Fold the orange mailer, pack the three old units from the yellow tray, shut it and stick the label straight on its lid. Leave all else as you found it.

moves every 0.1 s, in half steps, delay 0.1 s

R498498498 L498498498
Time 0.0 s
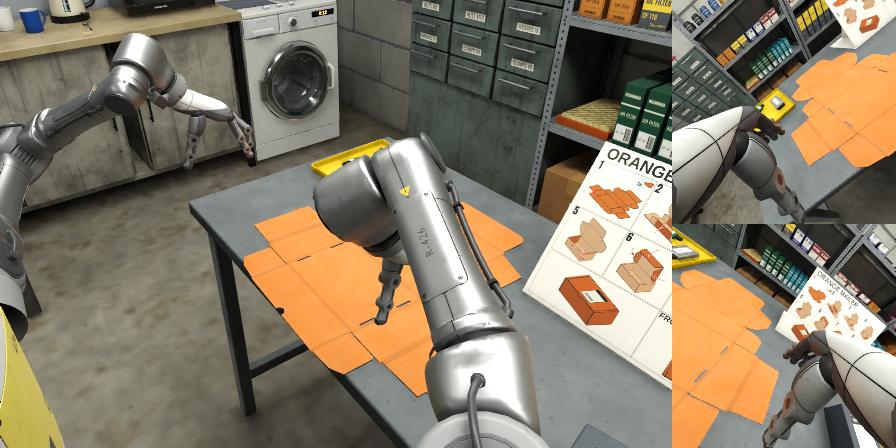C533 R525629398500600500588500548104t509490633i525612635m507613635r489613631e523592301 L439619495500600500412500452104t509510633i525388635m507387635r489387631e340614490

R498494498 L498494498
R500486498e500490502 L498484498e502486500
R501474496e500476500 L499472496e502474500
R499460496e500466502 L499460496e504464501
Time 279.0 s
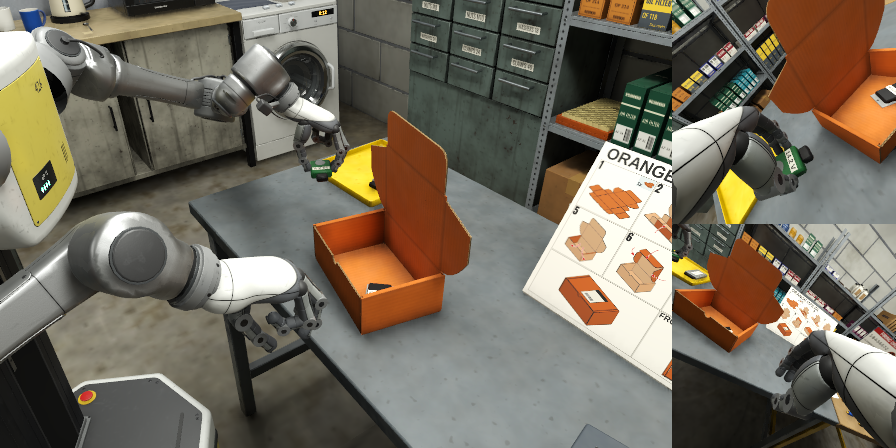C533 R482617370518598509589480542026t515530634i525571636m507572635r489544572e382593302 L491631500500600501400500494038t514477634i526423635m507423635r489454560e428618567

L533504393498528500500t503469491m499514496
L536508396498524500500t503469491
L542516403498516500500t503469490
L549524408498508498500t503469490
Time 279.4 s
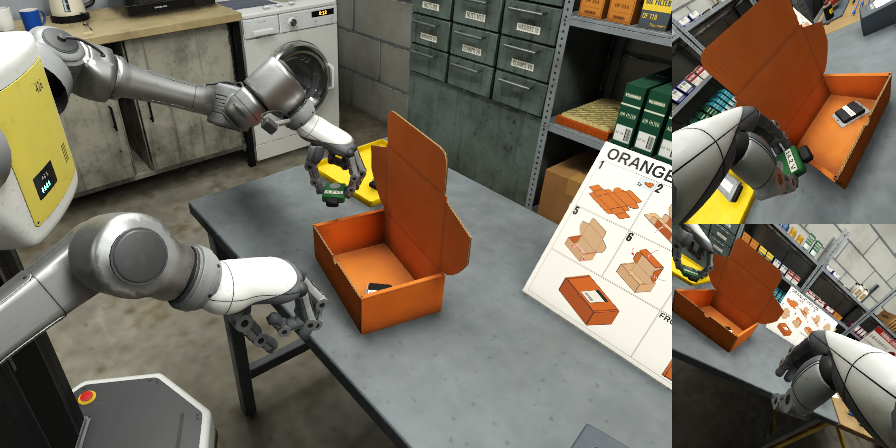C533 R482617370518598509589480542026t515530634i525571636m507572635r489544572e382593302 L498632480499600501401499511038t514477634i526423635m507423635r489454560e436617556

L545536423498504498500t503469491e527504433
L534548444t503469491m499515495e511516447
L521560467t503469491e493536461
L508568487t503469491
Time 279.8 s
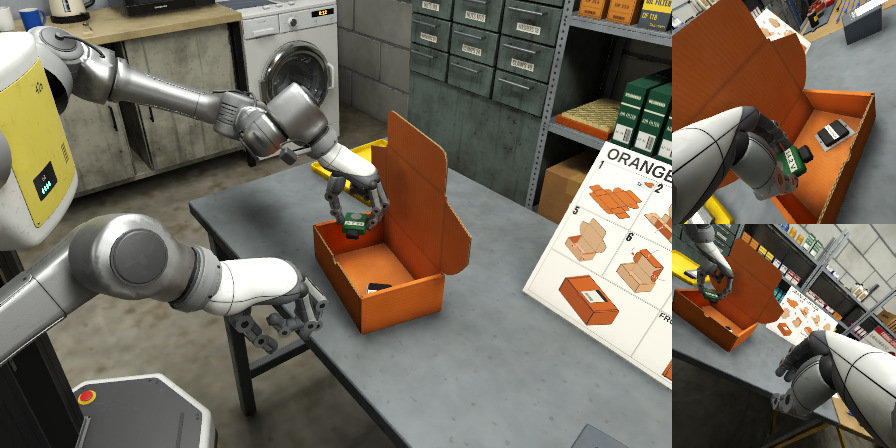C533 R482617370518598509589480542026t515530634i525571636m507572635r489544572e382593302 L508641462499600501401499516038t514477634i526423635m507423635r489454560e441620540

L500572500t503469491
L497564504t503469491
L498552502t503469491
L498540502t503469491
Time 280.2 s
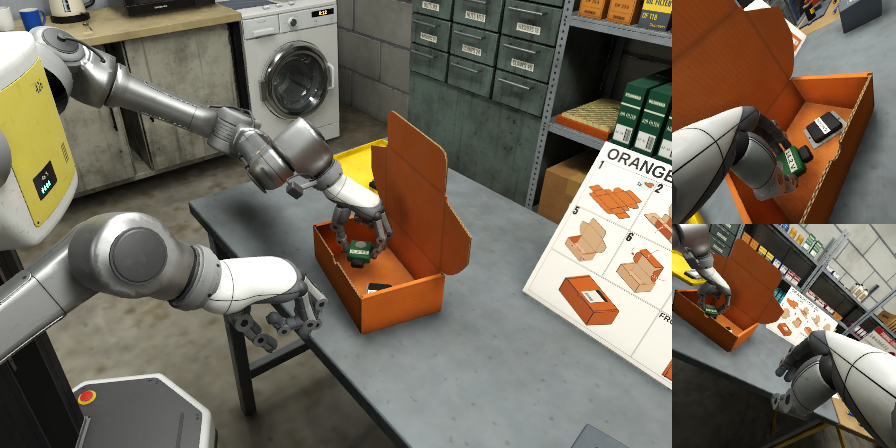C533 R482617370518598509589480542026t515530634i525571636m507572635r489544572e382593302 L508656461499600501401499515038t514477634i526423635m507423635r489454560e437627539

L500528502t503469491
L497520504t503469491
L498510502t503469491
Lt503469491
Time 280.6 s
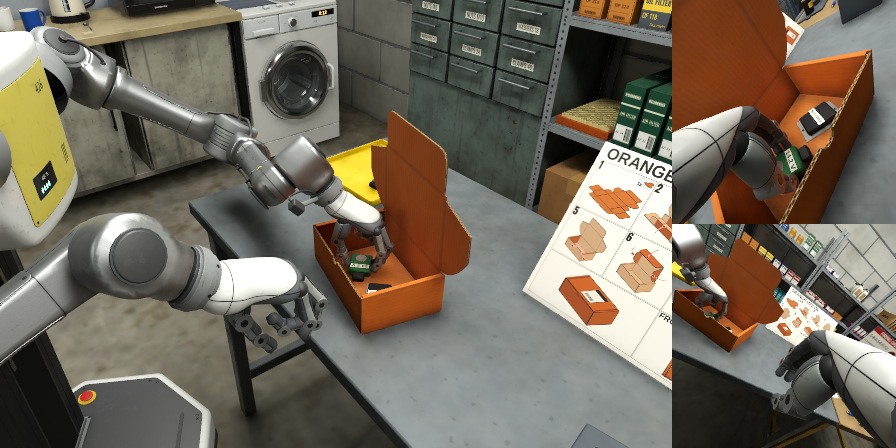C533 R482617370518598509589480542026t515530634i525571636m507572635r489544572e382593302 L508661461500600500401500515038t514477634i526423635m507423635r489454560e435629539

Lt503469491
Lt503469491
Lt503469491
Lt501484497i499508499m500507498
L498500502t500499500i500501500m500501500
Lt500501500i500499500m500499500
L498498502
L496496501i500499500m500499500
L498494502t500500499i500499500m500499500
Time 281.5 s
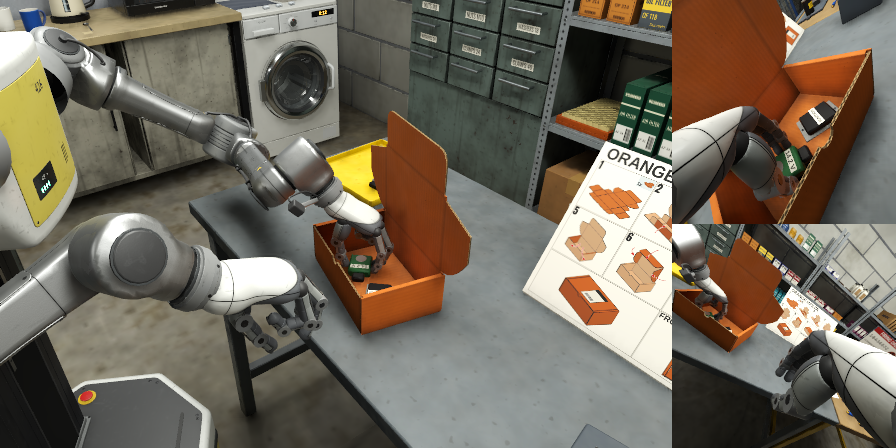C533 R482617370518598509589480542026t515530634i525571636m507572635r489544572e382593302 L508661461500600500401500515042t514480634i526421636m507421635r489454560e436629539

L498486502t499504500i500495500m500495500
L498470502t499506500i500494500m500494500r500502505
L498450502t499504500i500496500m500496500r500501506
L498428502t500501500m500499500r500501506e524464501
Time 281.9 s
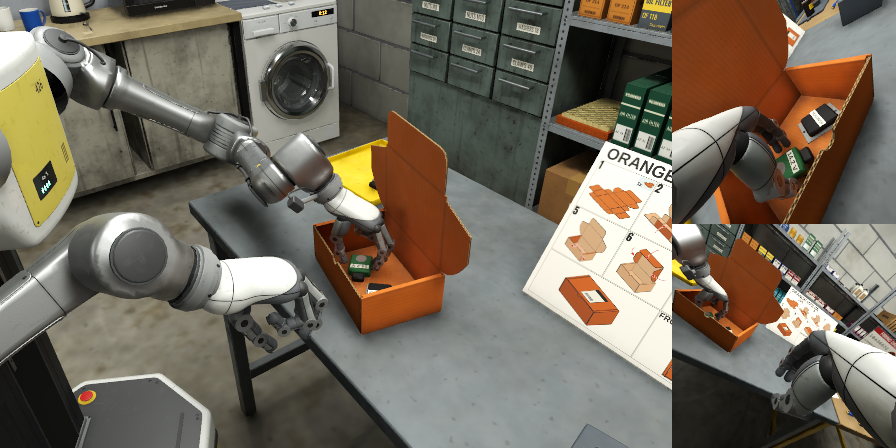C533 R482617370518598509589480542026t515530634i525571636m507572635r489544572e382593302 L508657461500600500401500515052t513484634i526416636m507415635r489455563e437627539

L495416507t500499500r500501506e525458506
L488414516e518462513
L475422535t500499500r500501503e506472529
L460434557e493480550
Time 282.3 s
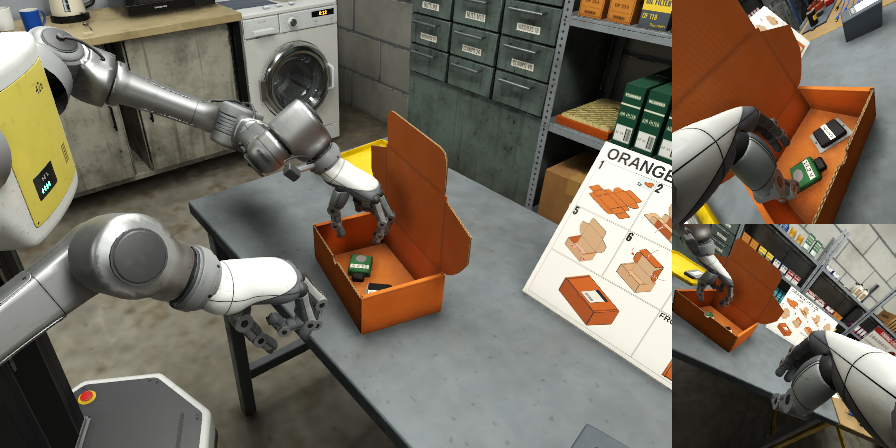C533 R482617370518598509589480542026t515530634i525571636m507572635r489544572e382593302 L507640464500600500401500515052t513484634i526415636m507415636r489456570e440620543

L451450578e479490568
L453466592e465496578
L456482603e454500583
L459492607e444500587
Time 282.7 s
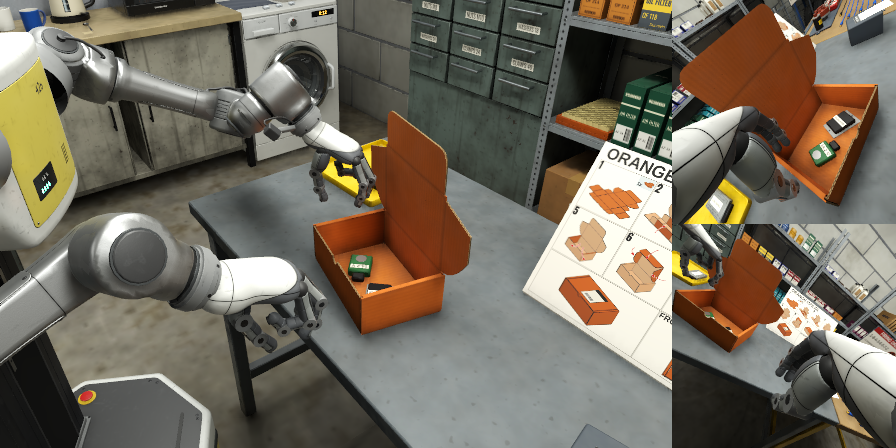C533 R482617370518598509589480542026t515530634i525571636m507572635r489544572e382593302 L499631478501600500401501515052t513483634i526415636m507415636r489457571e436618554

L463496610
L463498610
L473498607500502502500
L490496604500506500500
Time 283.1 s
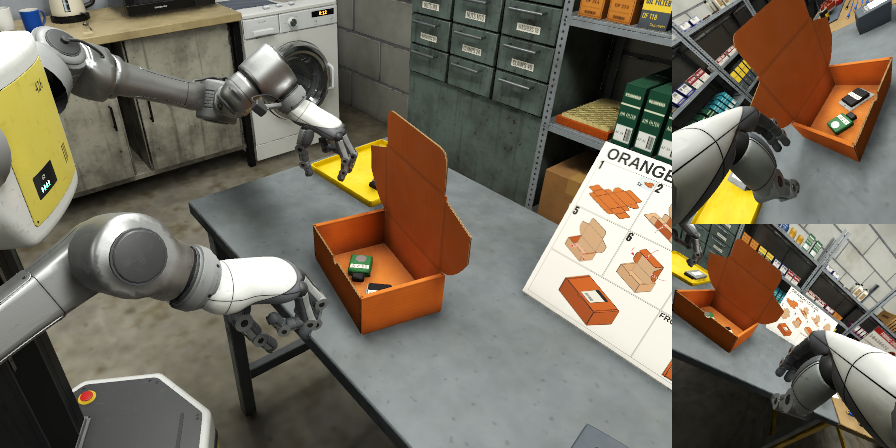C533 R482617370518598509589480542026t515530634i525571636m507572635r489544572e382593302 L490630504500600500401500516052t513483634i526415636m507415636r489457571e419618577

L517496597500514500500
L546496589500524500500
L567494586500530500500
L575492583500530500500
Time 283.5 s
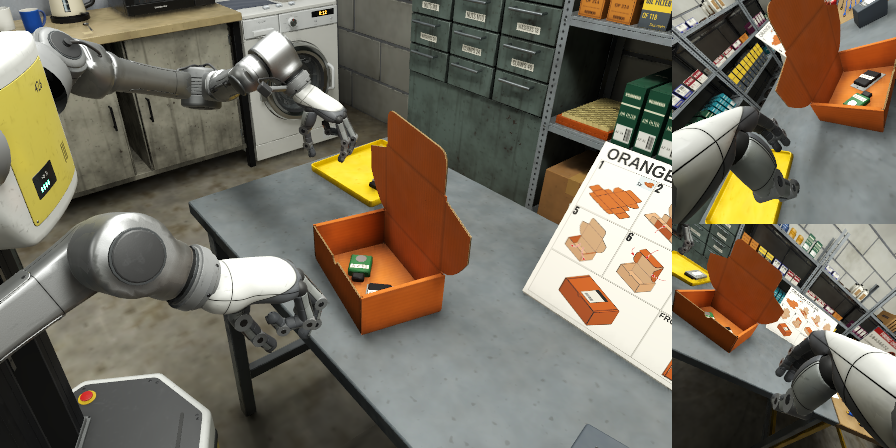C533 R482617370518598509589480542026t515530634i525571636m507572635r489544572e382593302 L494630521500600500403500526052t513483634i526415636m507415636r489457571e411614586

L577492583500530500500
L577494583500532498500
L578494581500532498500
L578494581500532498500
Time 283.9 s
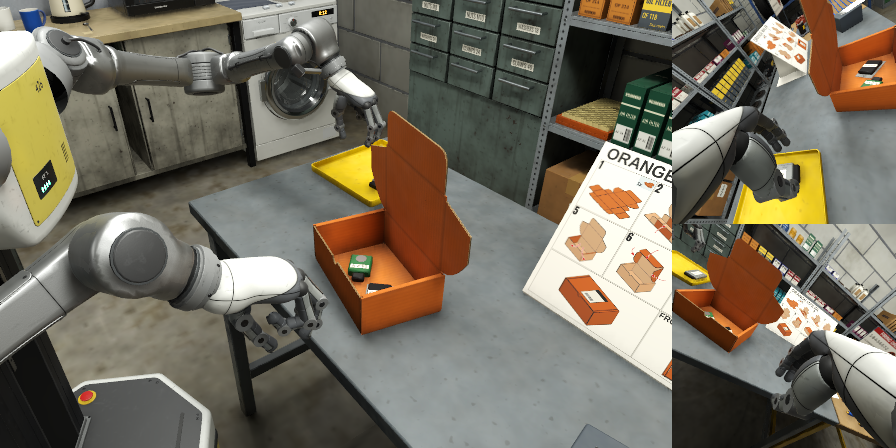C533 R482617370518598509589480542026t515530634i525571636m507572635r489544572e382593302 L511629539499600500412499548052t513483634i526415636m507415636r489457571e414605588

L578494579500532498500
L576494579502530498500
L565494568502526498500
L546494549502520498500
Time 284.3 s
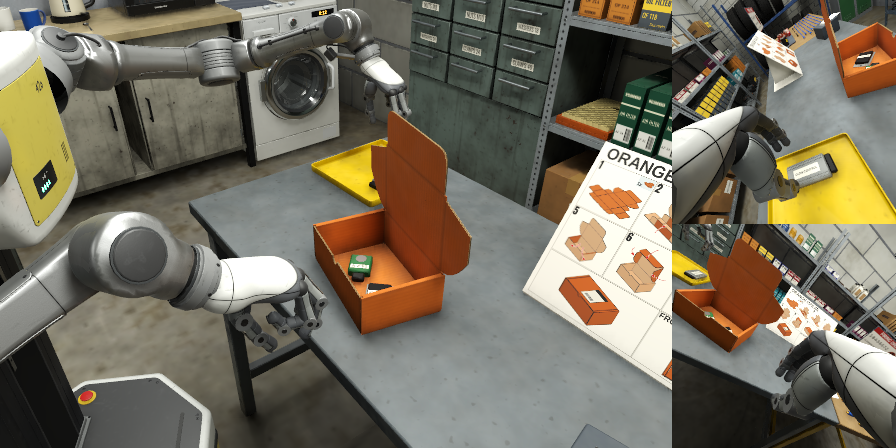C533 R482617370518598509589480542026t515530634i525571636m507572635r489544572e382593302 L530628558499600500427500569052t513483634i526415636m507415636r489457571e430594578

L526496528502512498500
hold
hold
hold
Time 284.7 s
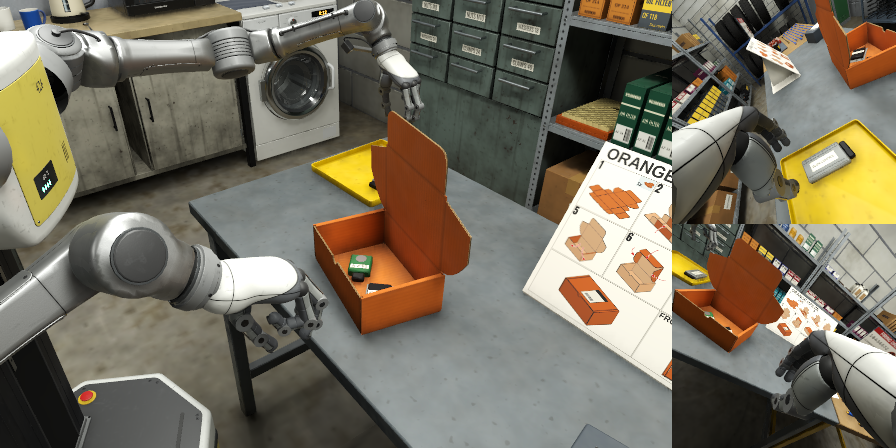C533 R482617370518598509589480542026t515530634i525571636m507572635r489544572e382593302 L535627563500600500433500574052t513483634i526415636m507415636r489457571e435590573

L498498502500500500500
hold
hold
L495514489500502500500t499503500i500497500m500497500
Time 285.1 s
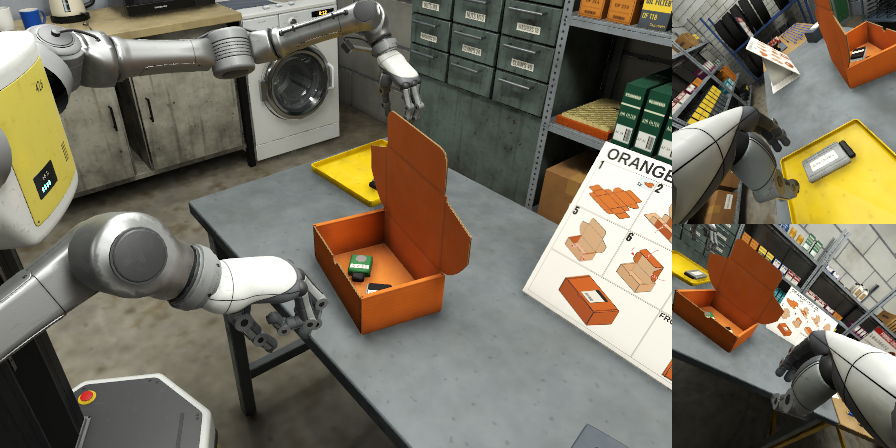C533 R482617370518598509589480542026t515530634i525571636m507572635r489544572e382593302 L535627563500600500433500574052t513483634i526415636m507415636r489457571e435589573

L493530479t499506500i500493500m500493500
L489552464500504500500t499509500i500491500m500491500
L488568454500504500500
L488578454500504500500
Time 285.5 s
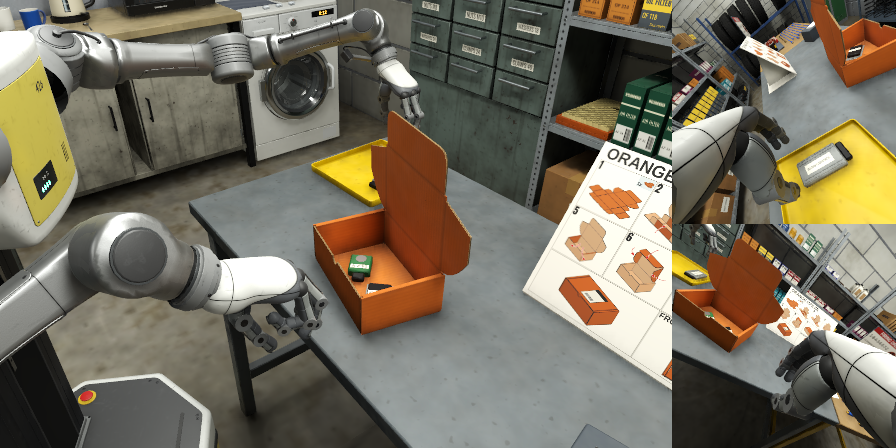C533 R482617370518598509589480542026t515530634i525571636m507572635r489544572e382593302 L534636558500600500435500576067t512490634i526407636m507407636r489457571e433597573

L492578458500504500500
L492572473
L494564485
L496554497
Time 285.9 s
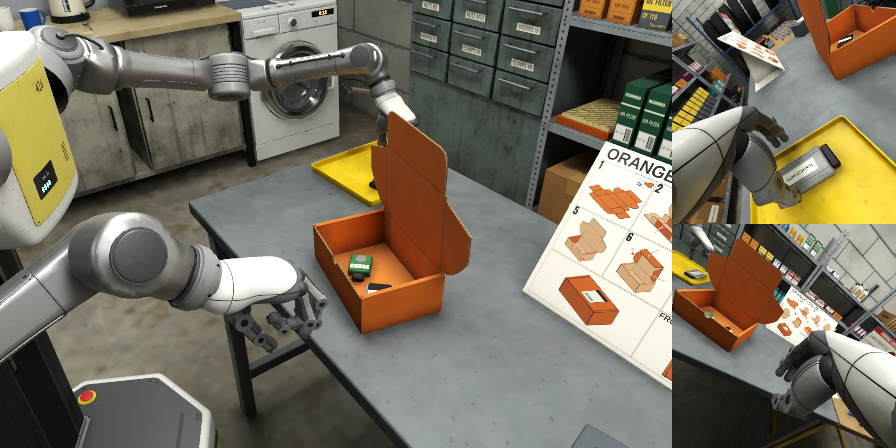C533 R482617370518598509589480542026t515530634i525571636m507572635r489544572e382593302 L533652550499600500436499577071t512492634i526406636m507406635r489457571e432606570

L498542500
L498528500
L498516502
L496506501
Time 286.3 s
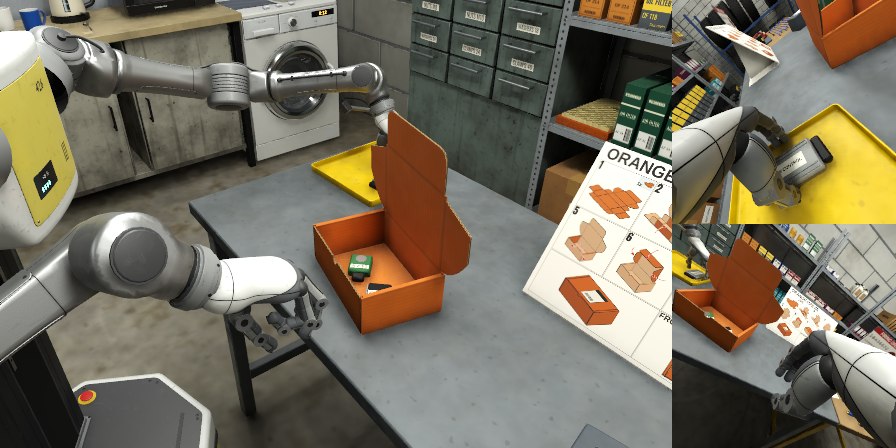C533 R482617370518598509589480542026t515530634i525571636m507572635r489544572e382593302 L533660550500600500436500577071t512493634i526406636m507406635r489457571e432609568

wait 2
L498498500
Lt500497500i500501500m500502500
Lt501494500i500504500m500505500
Lm500505500
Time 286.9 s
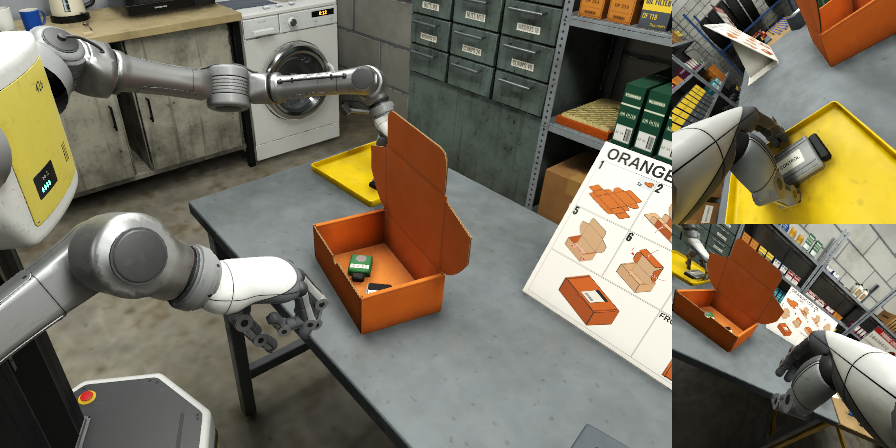C533 R482617370518598509589480542026t515530634i525571636m507572635r489544572e382593302 L533661550500600500436500577068t512491634i526406636m507407636r489457571e432609568

Lt501495500i500504500m500505500
Lt500501500i500504500m500505500
Lt500501500i500505500m500505500
Li500505500m500505500
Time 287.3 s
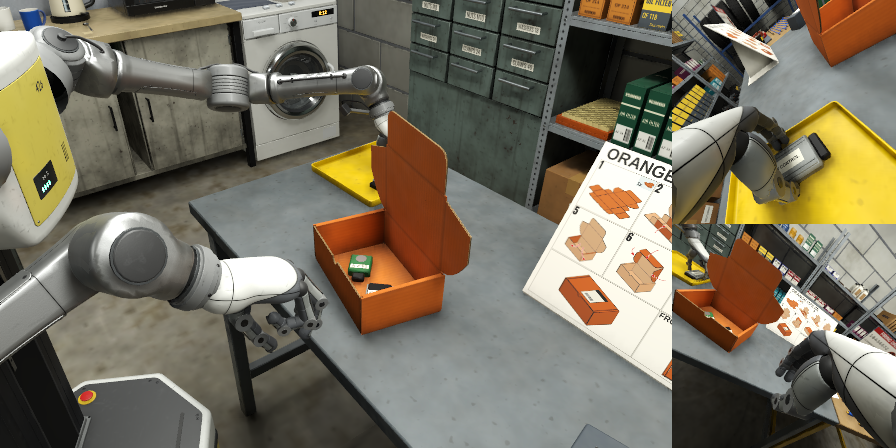C533 R482617370518598509589480542026t515530634i525571636m507572635r489544572e382593302 L533661550500600500436500577059t512487634i526411636m507413636r489457571e432609568

Li500505500m500505500
Li500505500m500501500
Li500506500
Li500502500
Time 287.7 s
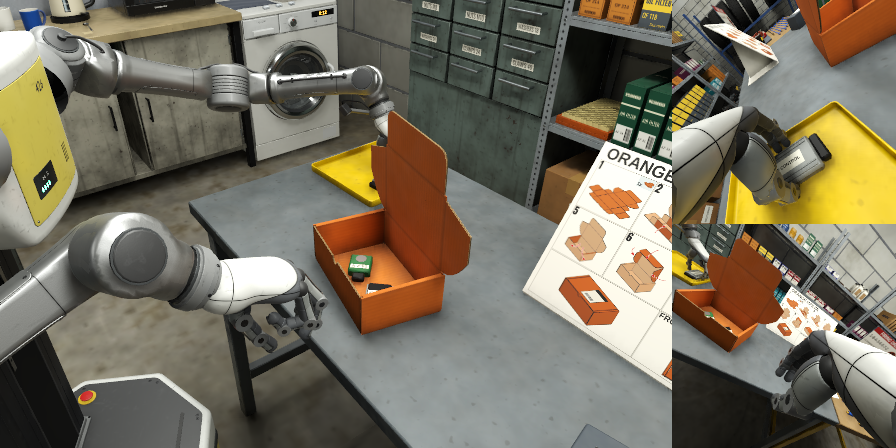C533 R482617370518598509589480542026t515530634i525571636m507572635r489544572e382593302 L533661550500600500436500577055t512489634i526418636m507418636r489457571e432609568

Lt501487499i499505499m500507498r500500499
Lt502474497i498510498m500513497r500500497
Lt503466493i498516496m499515495
Lt502468493r500500497
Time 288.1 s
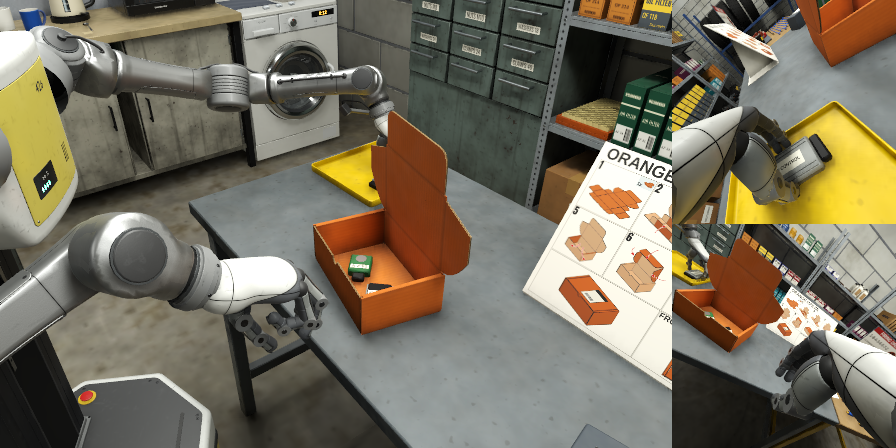C533 R482617370518598509589480542026t515530634i525571636m507572635r489544572e382593302 L533661550500600500436500577051t513486634i526419636m507419635r489457569e432609568

Lt503467493i498518496m499517495r500500497
Lt502467493r500500497
Lt502467493r500499497
Lt502467492r500499497
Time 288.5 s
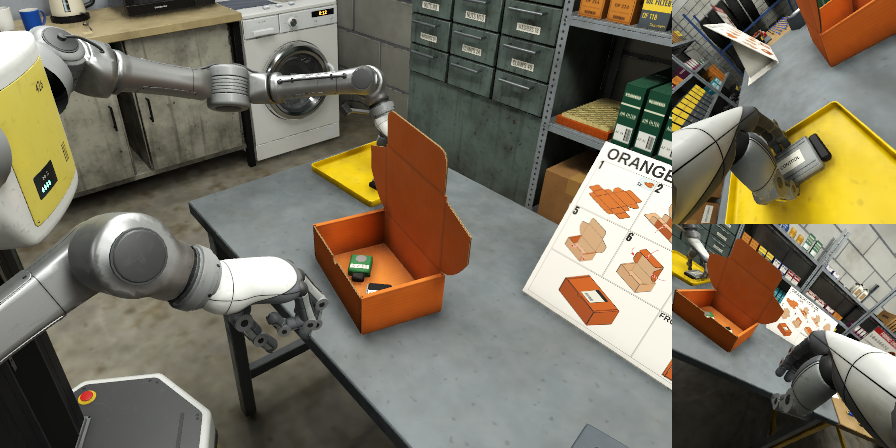C533 R482617370518598509589480542026t515530634i525571636m507572635r489544572e382593302 L533661550500600500436499577050t513486634i525420635m506420635r489457566e432609568

Lt502466492i499517496r500499497
Lt502467492r500499497
Lt502467493
Lt502467493r500499499
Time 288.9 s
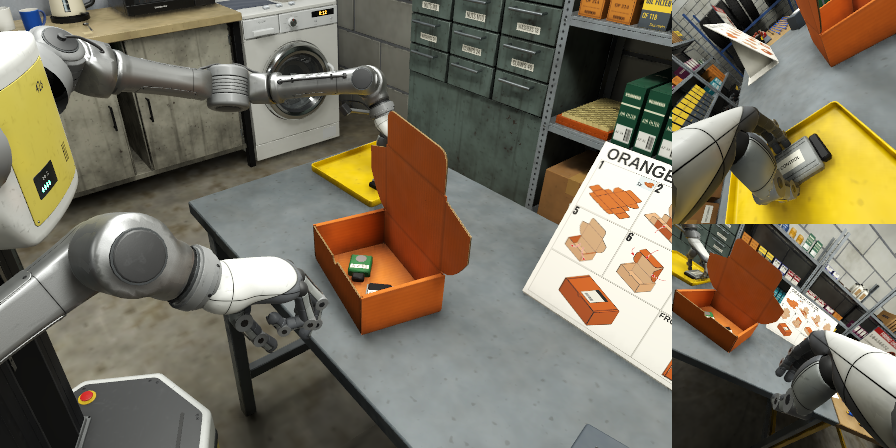C533 R482617370518598509589480542026t515530634i525571636m507572635r489544572e382593302 L533661550500600500436499577050t513486634i526420635m506420635r489455562e432609568

L495500503t502467493r500498499
Lt502467493
L498498502t502467493
Lt502467493
L498492500t501467493
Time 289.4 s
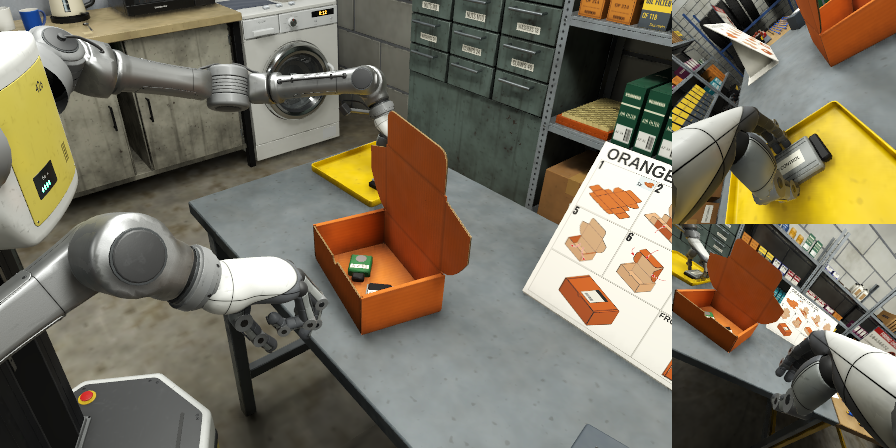C533 R482617370518598509589480542026t515530634i525571636m507572635r489544572e382593302 L533661550500600501436499577050t513486634i526420635m507420635r489453560e432609568

L496482499t501466492
L495460495t501466492
L491438489498496500500t503468492i498517496m500516495
L491414479498492498500t503468492e494472525
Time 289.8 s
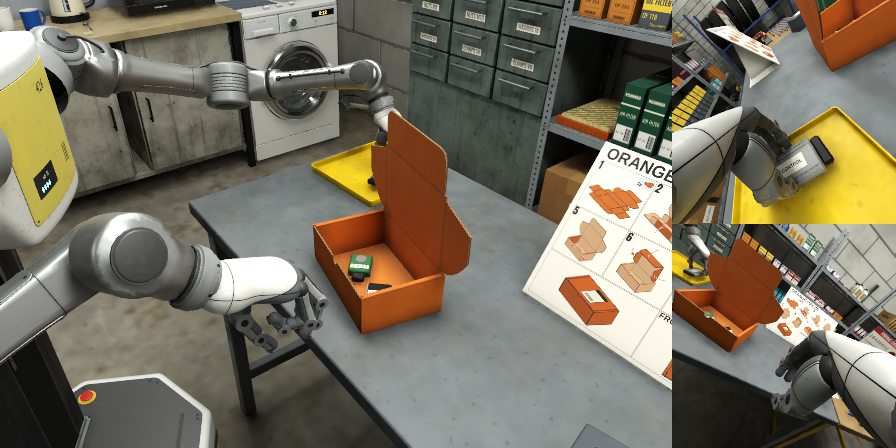C533 R482617370518598509589480542026t515530634i525571636m507572635r489544572e382593302 L532656549500600500436499577042t513482634i526424635m506424634r489453560e431608569

L488402468500488500500t503467492i498515497m499515496
L479408463500484500500t503467492m499513496
L464426457500482500500t503467491
L440452451498480500500t503467491
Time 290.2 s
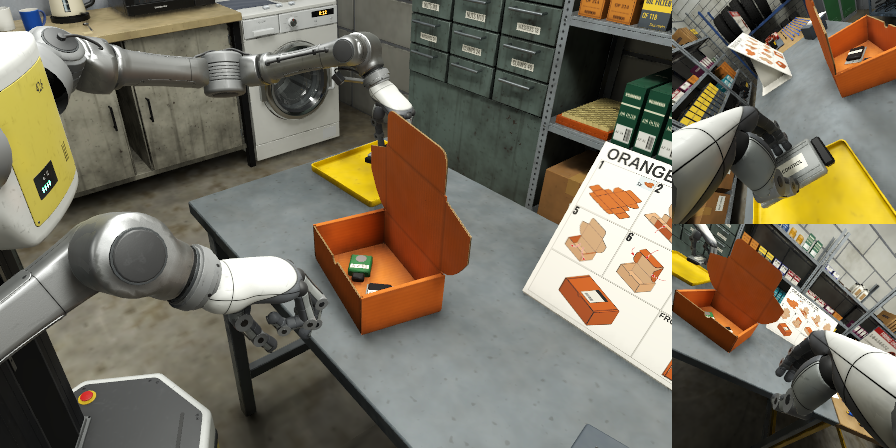C533 R482617370518598509589480542026t515530634i525571636m507572635r489544572e382593302 L529637542500600501428500570041t513482634i526425635m507425635r489453560e429603576

L421472447498478500500t503467491
L409486445498478500500t503467492
L407492443500476502500t503467492
L407494443500476502500t503467491
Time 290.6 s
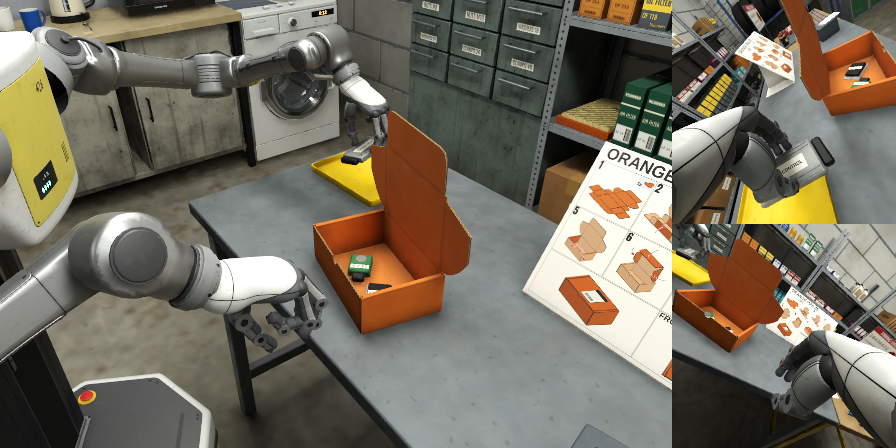C533 R482617370518598509589480542026t515530634i525571636m507572635r489544572e382593302 L510631529501600501416500555041t513482634i526425635m507425635r489453560e416608585

L405494441500476502500t503467491
L411496439498478502500t503467491
L426496435500478502500t503467491
L454498425500480502500t504467491
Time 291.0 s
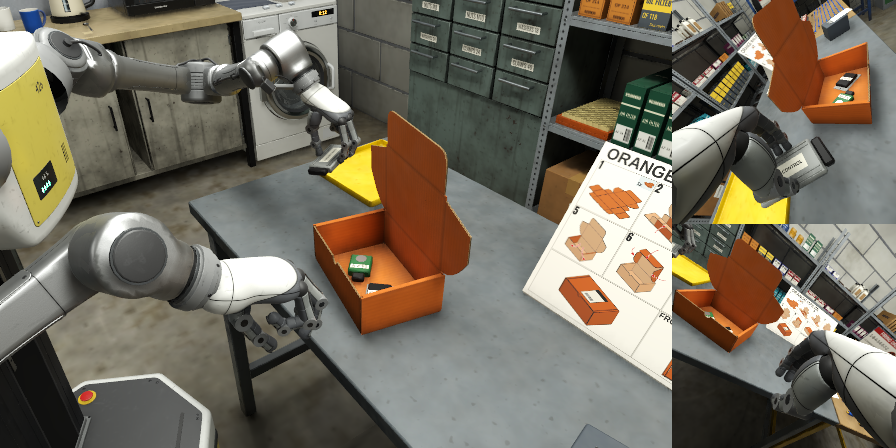C533 R482617370518598509589480542026t515530634i525571636m507572635r489544572e382593302 L493630518501600500409501541041t513482634i526425635m507425635r489453560e411612587

L488498414500484502500t504467491
L513500403500486502500t504467491
L526500397500486502500t504467491
L533500395500486500500t504467491
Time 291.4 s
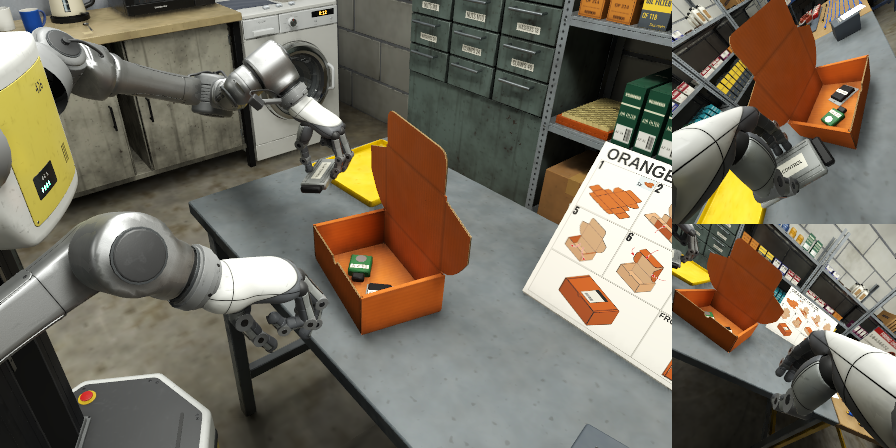C533 R482617370518598509589480542026t515530634i525571636m507572635r489544572e382593302 L493631496499600500404499528041t513482634i526425635m507425635r489453560e425617571

L532500397500486498500t504467491
L532500399500488498500t504467491
L534502400500488500500t504467491
L540508402500490500500t504467491
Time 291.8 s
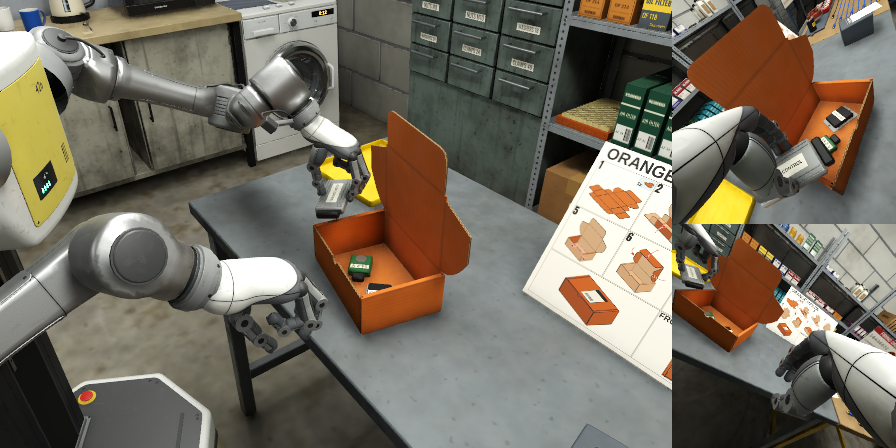C533 R482617370518598509589480542026t515530634i525571636m507572635r489544572e382593302 L500632474499600501402499518041t513482634i526425635m507425635r489453560e438617551

L545518407498494498500t504467491
L546528417t504466491
L542538431t504466491
L531548452t504467491
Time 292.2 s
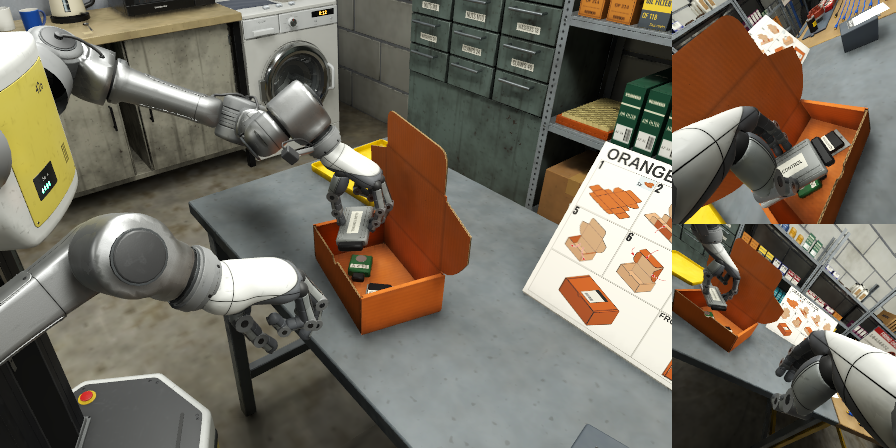C533 R482617370518598509589480542026t515530634i525571636m507572635r489544572e382593302 L510638455499600500401499516041t513482634i526425635m507425635r489453560e445617533

L515560476t504467491
L505564493t504467491
L500558502t504466491e486524500
L497548504t504467491e490518503
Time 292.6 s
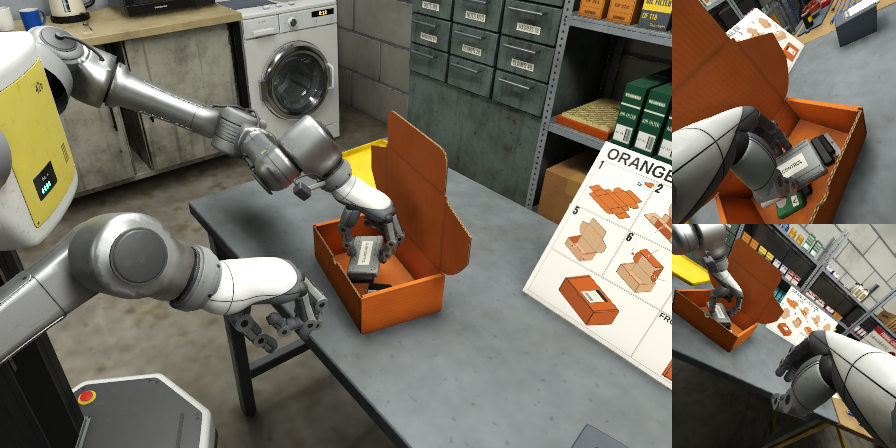C533 R482617370518598509589480542026t515530634i525571636m507572635r489544572e382593302 L512649451500600500401500516041t513482634i526425635m507425635r489453560e443621529

L497538504500498500500t504467491
L497528504t504467491
L498516502t504467491
L497514504t504467491m499513496
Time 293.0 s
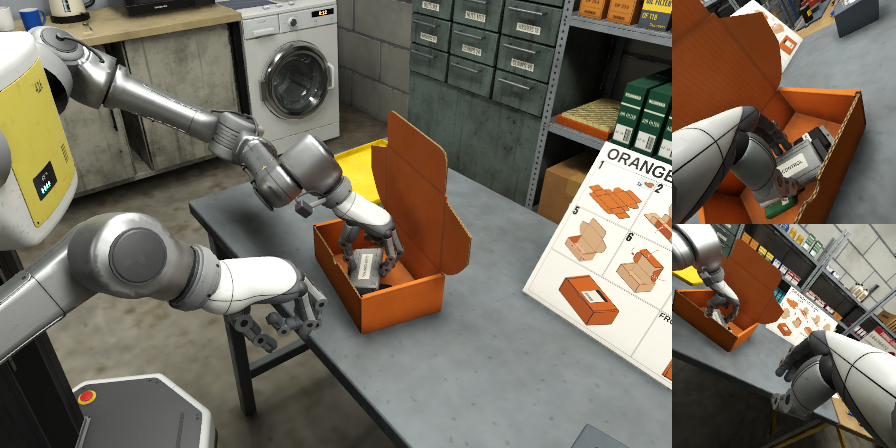C533 R482617370518598509589480542026t515530634i525571636m507572635r489544572e382593302 L512656451500600500401500515041t513482634i526425635m507425634r489453560e441624529

Lt504467491
Lt504467491
L497514504t504467491
Lt504467491
L500498502500500500500t504467491
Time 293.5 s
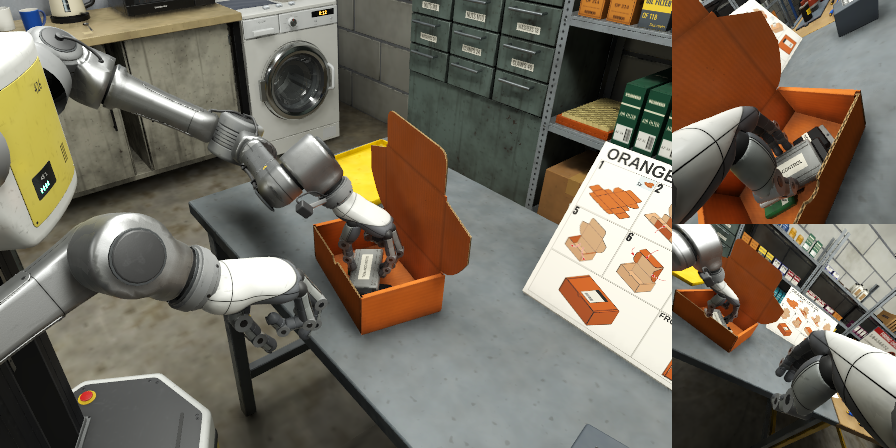C533 R482617370518598509589480542026t515530634i525571636m507572635r489544572e383593302 L512656451499600501401499515041t513482634i526425635m506425635r489453560e441624529

Lt504467491
Lt504467492
L495498503t504467491
L498496502500500500500t504467491
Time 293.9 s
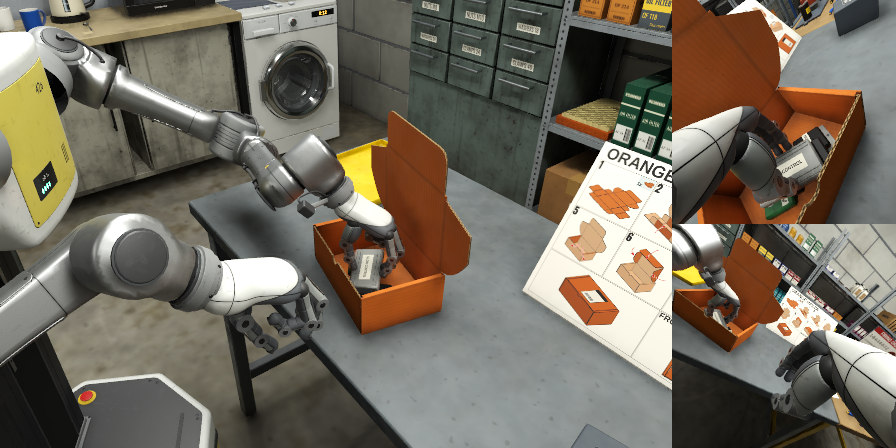C533 R482617370518598509589480542026t515530634i525571636m507572635r489544572e383593302 L513656451498600501401498515041t513482634i526425635m506425635r489453560e442624529

Lt504467491
Lt504467491
Lt504467491
Lt504467491
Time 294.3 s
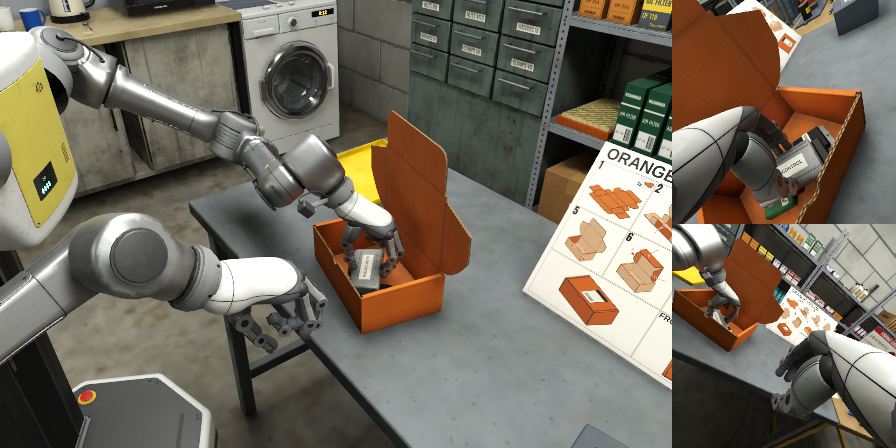C533 R482617370518598509589480542026t515530634i525571636m507572635r489544572e382593302 L513656451498600501401498515041t513482634i526425635m506425635r489453560e442624529

L495502503t502483497i499507498m500507498
L495510503499500496500t500501500i500501500m500501500
L495512505i500499500m500499500
hold
L497512504t500501500i500499500m500499500
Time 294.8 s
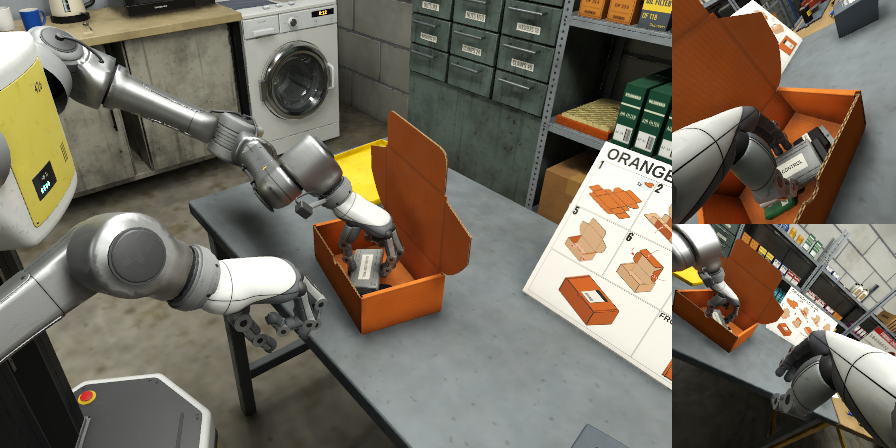C533 R482617370518598509589480542026t515530634i525571636m507572635r489544572e382593302 L512656451500600500401500515044t513483634i526423636m507423635r489453560e441625529

Lt500502500
L497512504t499506500i500495500m500496500
Lt499507501i500491500m500492500r500502505
Lt498510501i500489500m500489500r500501505
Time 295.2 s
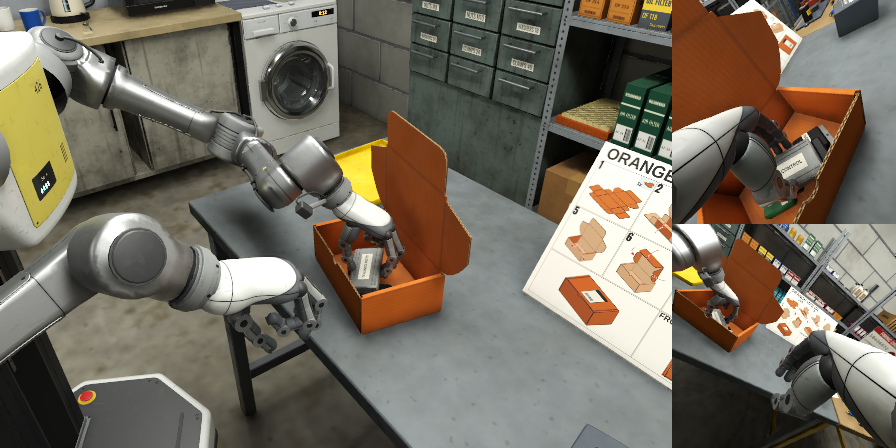C533 R482617370518598509589480542026t515530634i525571636m507572635r489544572e383593302 L512656451500600500401500515047t513484633i526421636m507421635r489453560e441625529

Lt498510500i500491499m500490500r500501506
Lt499507500i500495500r500501505
Lt500502500r500502505
Lt501496500i500499500r500502504
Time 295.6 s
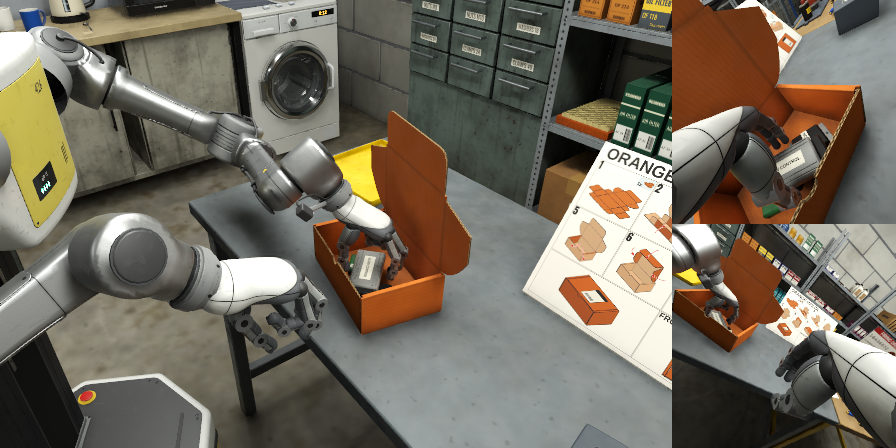C533 R482617370518598509589480542026t515530634i525571636m507572635r489544572e383593302 L512658452499600500401499515070t511495634i526409635m507409635r489455567e441625529

L496494501t501494500r500501502
L498494502
L500494502
L498494500
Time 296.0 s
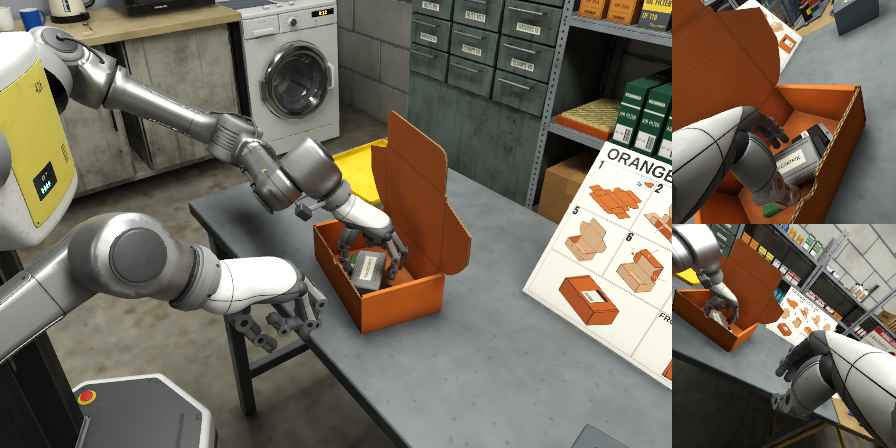C533 R482617370518598509589480542026t515530634i525571636m507572635r489544572e382593302 L512657452500600500401500515066t512491634i526408635m507408635r489457571e441625530

hold
L498488502
L498472502
L498450502
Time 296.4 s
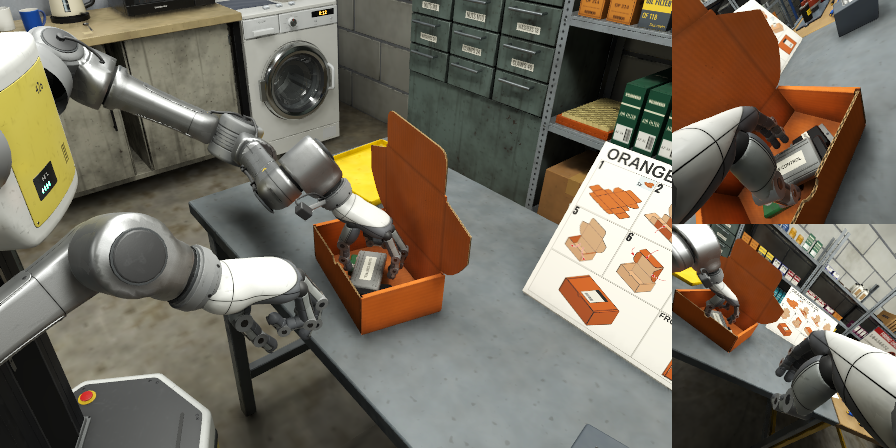C533 R482617370518598509589480542026t515530634i525571636m507572635r489544572e382593302 L513655451500600500401500515066t512490634i526408635m507408635r489457571e441624529

L496428501
L490414503500494498500
L478408501499488494500e519466495
L466412510499484490500e514474500
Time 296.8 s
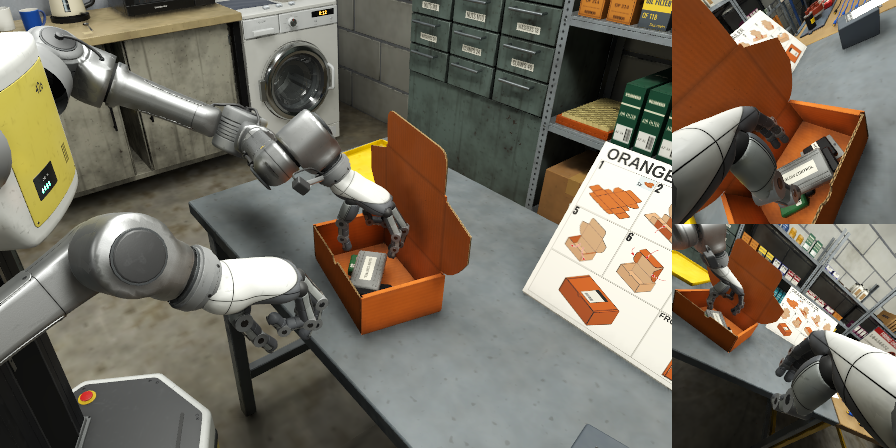C533 R482617370518598509589480542026t515530634i525571636m507572635r489544572e382593302 L512643452501600500401501513066t512490634i526408635m507408635r489457571e444620529

L460424525500482488500e507484511
L463444549499484490500
L471466579499492492500
L476480598501500496500
